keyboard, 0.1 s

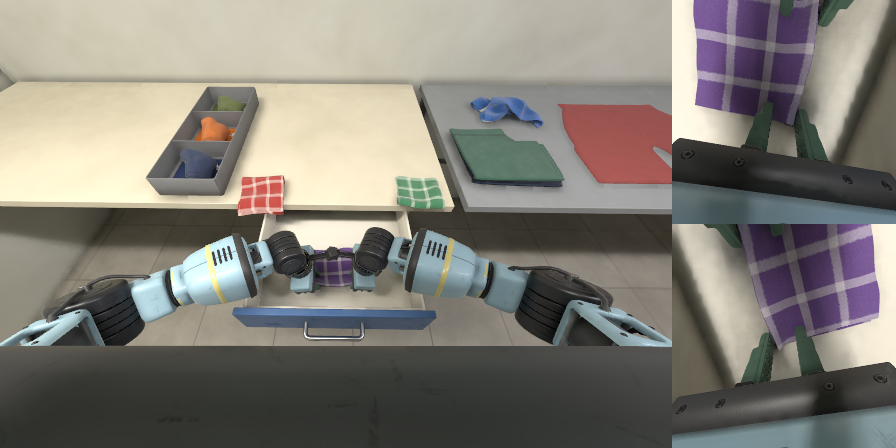R 52 660 284, -16 98 9, -1 -9 100, 27. L -57 658 282, 24 96 11, 1 11 -99, 27. Base. Head 0 54. Camera 1352, 0 81 59, 100 0 0

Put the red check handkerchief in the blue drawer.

R> r1 s3 k1 z3 L> r1 s3 k2 z3
